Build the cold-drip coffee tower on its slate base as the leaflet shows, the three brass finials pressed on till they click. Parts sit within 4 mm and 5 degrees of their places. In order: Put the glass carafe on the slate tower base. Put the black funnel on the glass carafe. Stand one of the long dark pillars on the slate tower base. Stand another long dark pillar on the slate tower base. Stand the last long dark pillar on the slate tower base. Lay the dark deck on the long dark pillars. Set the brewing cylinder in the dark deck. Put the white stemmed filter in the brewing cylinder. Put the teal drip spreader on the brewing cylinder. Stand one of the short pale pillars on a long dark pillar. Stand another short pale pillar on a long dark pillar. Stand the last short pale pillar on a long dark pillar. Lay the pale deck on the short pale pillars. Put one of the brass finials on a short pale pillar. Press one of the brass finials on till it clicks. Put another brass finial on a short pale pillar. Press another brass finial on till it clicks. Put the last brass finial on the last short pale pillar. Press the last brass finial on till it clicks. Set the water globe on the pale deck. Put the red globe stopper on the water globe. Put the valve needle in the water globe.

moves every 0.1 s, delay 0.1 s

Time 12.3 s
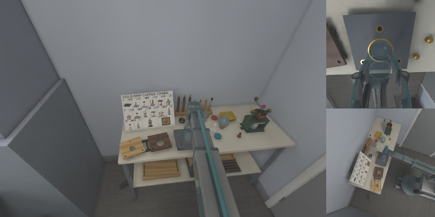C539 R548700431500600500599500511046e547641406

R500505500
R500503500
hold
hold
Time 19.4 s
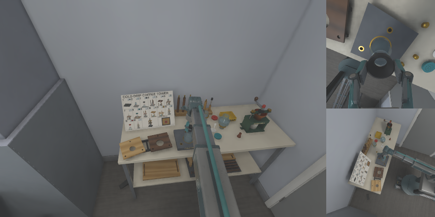C539 R549691431500600500580500560055e547633406

R500506500
R500506500
R500506500
R500506500
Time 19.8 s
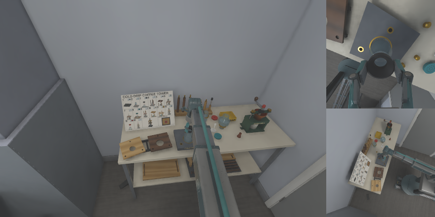C539 R549693431500600500580500560055e547634406

R500506500
R500507500
R500507500
R500507500
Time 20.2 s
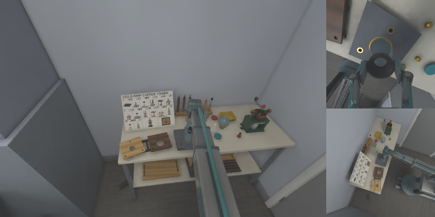C539 R549695431500600500580500560055e547636406

R500506500
hold
hold
hold
R500501500500500500517
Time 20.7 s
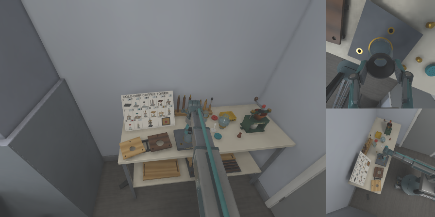C539 R549697431500600500580500560055e547638406

hold
hold
hold
hold
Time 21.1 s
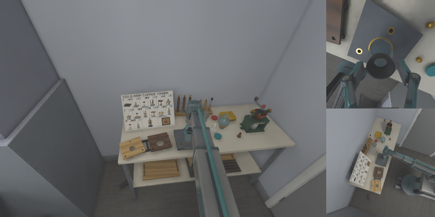C539 R549697431500600500580500560072e547638406

hold
R500494500
R500484500
R499474505500499501500
R497470513501497501500
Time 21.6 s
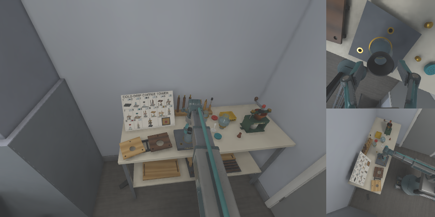C539 R549694431500600500580500560072e547637406

R495472527502495502500
R492477542503494502500
R491480555503494502500
R490482562503493503500
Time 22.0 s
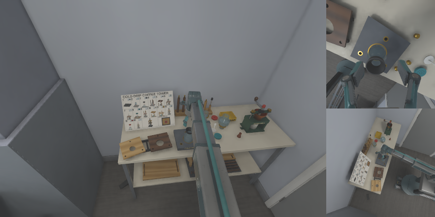C539 R547684442498600503577500564072e547628413

R489482564503493503466
R489482564503493503500
R489481564504493503500
R489482563504493504500
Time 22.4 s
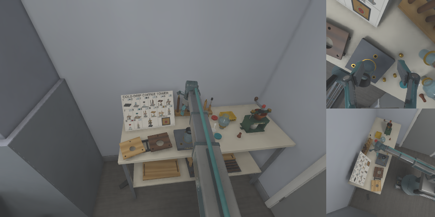C539 R543677464494600506571500571067e545622434

R489482563504493504500
R489481563503493503500
R489481564503493503500
R489481564503492504500
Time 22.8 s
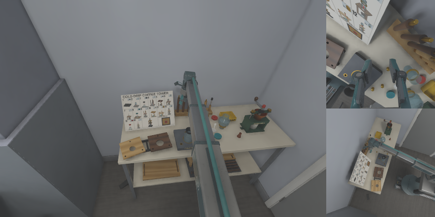C539 R539671487489599509564500577038e544617454

R490485558503493504500
R491489550502494503500
R493498536502496502500
R495507522502496502500
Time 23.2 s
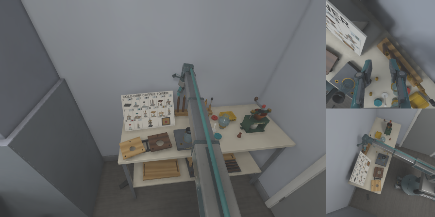C539 R535666507485598510558501582038e544612475

R498512510
hold
R500504501
hold
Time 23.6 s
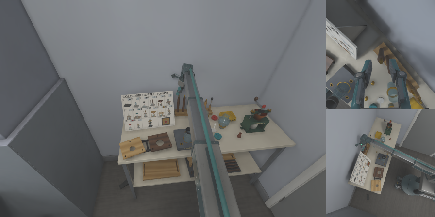C539 R534669511483598511555500583038e544614480

hold
R500509500
R500518500
R500529500
R500533501
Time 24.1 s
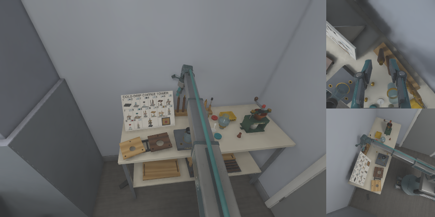C539 R534671511483598511555500583038e544617480

R500535500
R500533500
R500527500
R500520500
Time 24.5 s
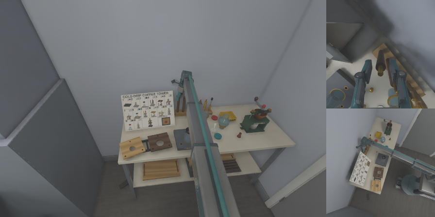C539 R534683512483598511555500583038e544628480

R500511500
hold
hold
R500500500500500499473
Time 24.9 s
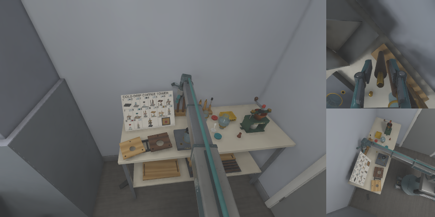C539 R534689512483598511555500583038e544633480

hold
hold
hold
hold
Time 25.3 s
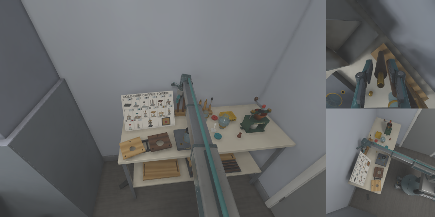C539 R534689512484598511555500583030e543633480

hold
R500499500
R500491500
R500483499
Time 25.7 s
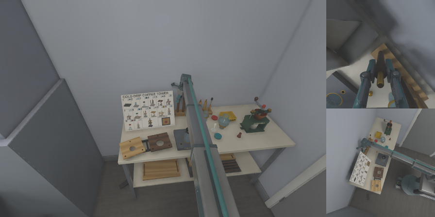C539 R534689512484598511555500583021e543633480

R501474497
R501472493
R504477481
R506486467
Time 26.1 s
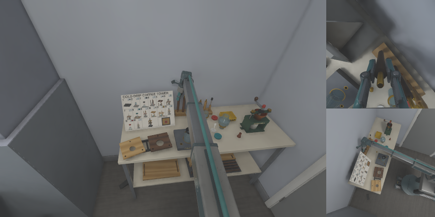C539 R535681511484598511555499583020e543626479

R509492453
R511496443500500501500
R512497438
R512498436
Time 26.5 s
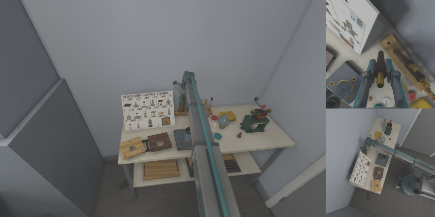C539 R537677496483598512555500583020e546622464

R512498436
R512498435
R512498436
R512499437
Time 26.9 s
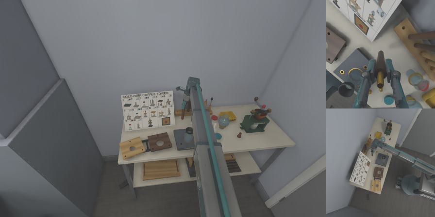C539 R542677473483598512555500583020e550622441

R510501445
R508505455
R505510470
R503515483
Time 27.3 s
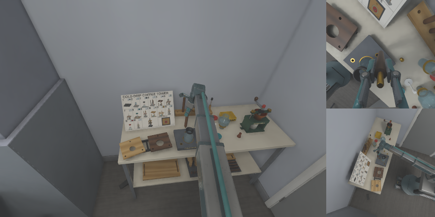C539 R545677453483598512555500583020e553622421

R502512493
hold
hold
hold
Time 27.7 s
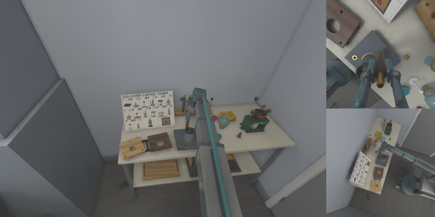C539 R546681448483598511555500583020e554626417

hold
R500502500
R501504500
R501506500
R501506500
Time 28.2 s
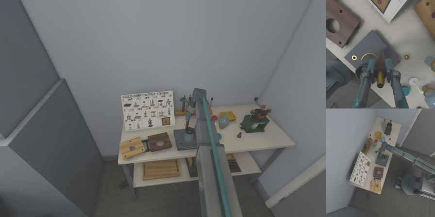C539 R546682448483598511555500583020e554626417

R500507500
R500507500
R500507500
R500506500
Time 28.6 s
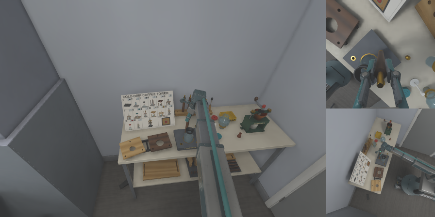C539 R547684448483598511555500583020e554628417

R500506500
R500506500
R500506500
R500505500
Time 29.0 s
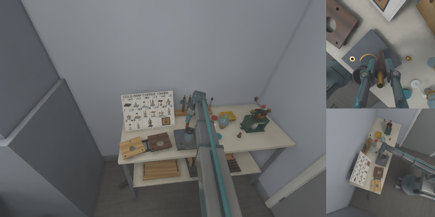C539 R547687448483598511555500583020e554630417

hold
R500502500
hold
hold
R500501500500500500515
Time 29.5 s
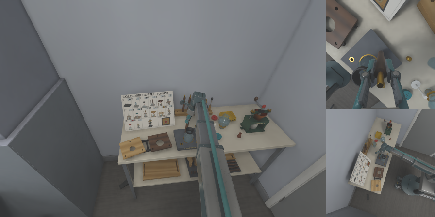C539 R547688448483598511555500583020e554632417

hold
hold
hold
hold
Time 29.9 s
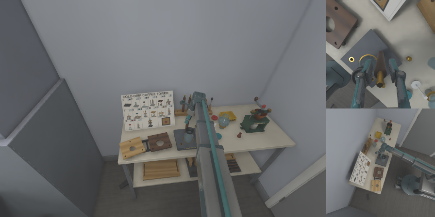C539 R547688448483598511555500583036e554632417

hold
R500494500
R500483500
R500472500
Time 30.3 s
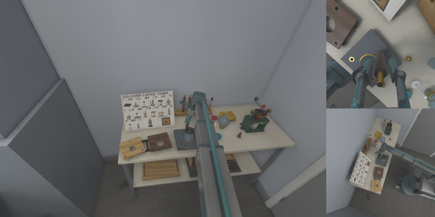C539 R547687448483598511555500583036e554631417

R500463500
R500459501
R500458502
R500464509499500499500
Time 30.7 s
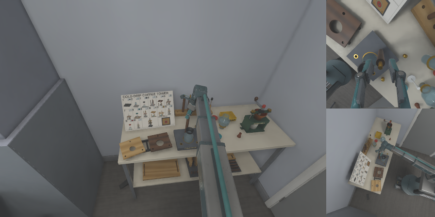C539 R547674448483598511555500583036e554621417

R500474521
R500485537499500499500
R500493551499500498500
R500498561498500498503
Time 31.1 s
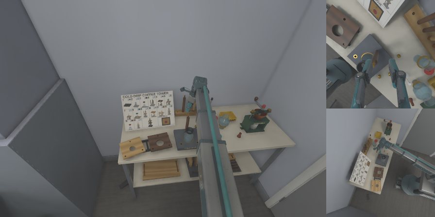C539 R547665455484598511555500583036e554612424

R500499566498500498500
R500500567499500498500
R501499567499500498500
R501499567499500497500
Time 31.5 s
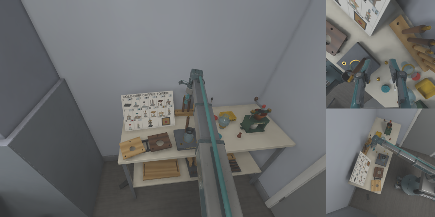C539 R547664480487599508555501583039e553611448

R501498567499500497500
R500500562499500498500
R500502554499500498500
R500508540
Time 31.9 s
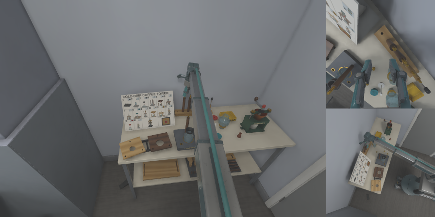C539 R547664503490599506555501583039e552610472

R500514525
R500514511500500499500
R500509504
hold
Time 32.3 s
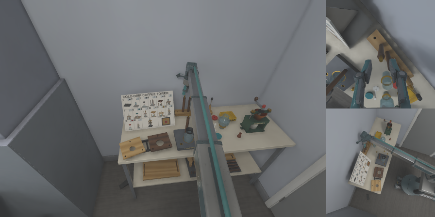C539 R547668512491599506555500583039e551613484

hold
hold
R500509500
R499519500
R499529500
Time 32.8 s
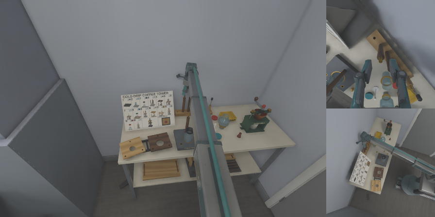C539 R547669512491599506555500583039e551614484

R500533500
R500535499
R500533500
R500527500
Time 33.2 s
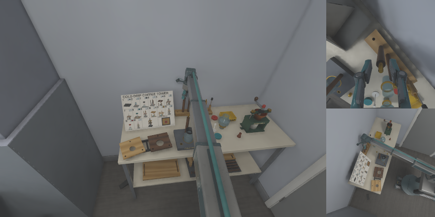C539 R547681512491599506555500583039e551625484

R500520500
R500511500
hold
hold
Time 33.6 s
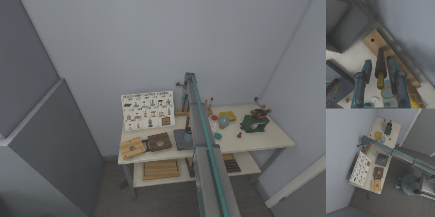C539 R547689512491599506555500583039e551632484

R500500500500500500472
hold
hold
hold
hold
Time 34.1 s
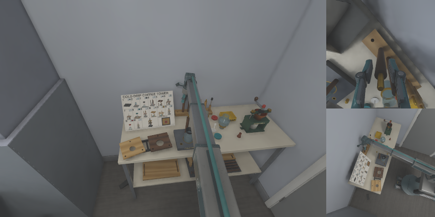C539 R547689512491599506555500583030e551632484

hold
hold
hold
R500498500
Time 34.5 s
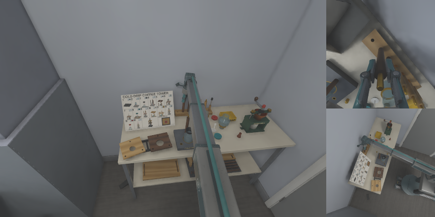C539 R547689512491599506555500583020e551632484

R500491500
R500482499
R501472497
R504466493
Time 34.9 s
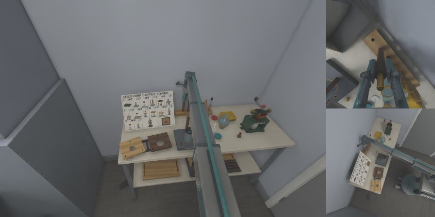C539 R547685512491599506555500583020e551630484

R510465481
R517468467
R522472454
R524477445
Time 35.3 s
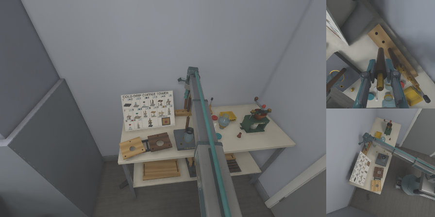C539 R550674506491599506555500583020e553619478

R523482441
R521487438
R518492436
R516497435
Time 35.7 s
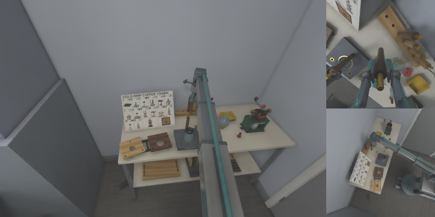C539 R559667483491599506555500583020e560613458

R512503434
R509508434
R506512435
R504515435
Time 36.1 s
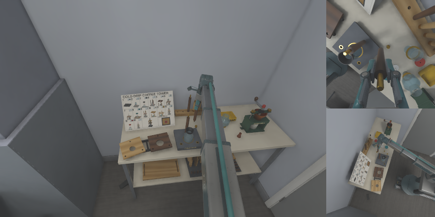C539 R563668462491599506555500583020e564613434

R503517435
R503518436
R503518440
R502517447
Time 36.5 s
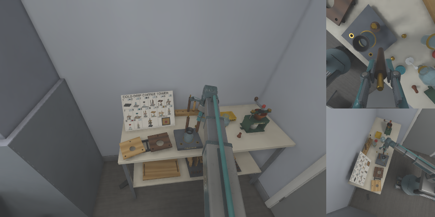C539 R564674436491599506555500583020e565618411

R501516462
R501515477
R501510490
hold
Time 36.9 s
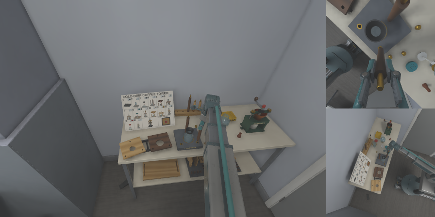C539 R565680423491599506555500583020e565624396

hold
R500500500
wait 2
R499502500
R499504500
R499506500
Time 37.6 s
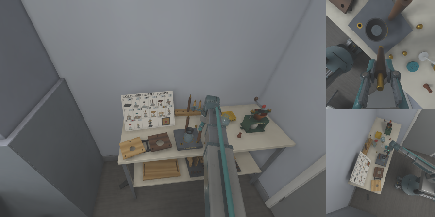C539 R565681423491599506555500583020e565625395

R500506500
R500506500
R500507500
R500507500
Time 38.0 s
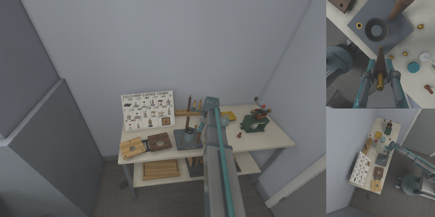C539 R565683423491599506555500583020e565627395

R500507500
R500506500
R500506500
R500506500
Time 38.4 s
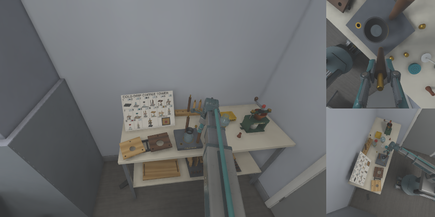C539 R565686423491599506555500583020e565629395

R500506500
R500504500
hold
hold
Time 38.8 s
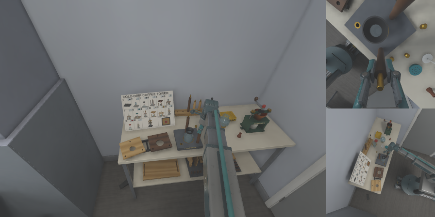C539 R565688423491599506555500583020e565631395

hold
R500500500500500500515
hold
hold
hold
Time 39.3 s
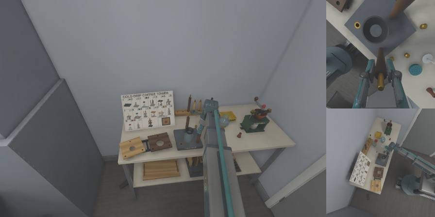C539 R565688423491599506555500583029e565631395

hold
hold
R500495500
R500486500
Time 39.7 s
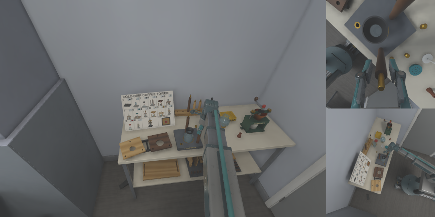C539 R565688423491599506555500583036e565631395

R500475500
R500466500
R500462500
R500460501
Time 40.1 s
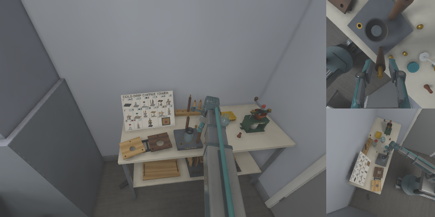C539 R565680423491599506555500583036e565624395

R499464506
R499471514
R498482528
R498491542
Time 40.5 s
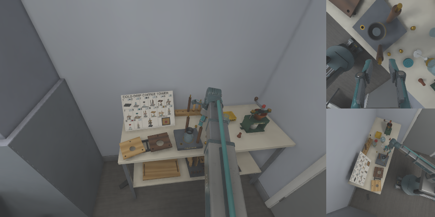C539 R565667425491599506555500583036e565613397

R497497553500500500503
R496499560
R496499562
R496499563
